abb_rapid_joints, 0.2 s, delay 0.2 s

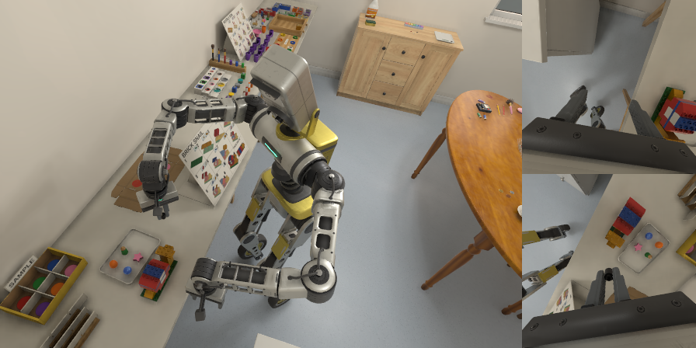R joints 98 13 -91 73 -82 93 -27, 501 -31 1050, -1 0 -100, 100 -5 -1, 14. L joints 86 49 -98 92 87 -80 -96, 480 251 927, 0 0 -100, 65 -76 0, 75. Torso joints 450. Base. Camera 598 567 1892, -42 -52 -74, -84 54 10
T_ROB_R: MoveAbsJ [97.9,13.3,-91.4,73.4,-82.4,92.7,-26.9], vmax, fine, tool0;
T_ROB_R: g_MoveTo 14.4;
T_ROB_L: MoveAbsJ [86.5,48.5,-97.6,91.7,87.5,-79.8,-95.7], vmax, fine, tool0;
T_ROB_L: g_MoveTo 74.7;
Set_torso [449.9];
Set_base [0.0,0.0,0.0];

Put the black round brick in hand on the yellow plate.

T_ROB_R: MoveAbsJ [88.0,5.5,-96.1,65.4,-89.2,83.1,-26.5], vmax, fine, tool0;
T_ROB_R: g_MoveTo 0.0;
T_ROB_L: MoveAbsJ [86.4,48.5,-97.6,91.7,87.4,-79.7,-95.7], vmax, fine, tool0;
Set_base [-0.1,0.0,0.0];
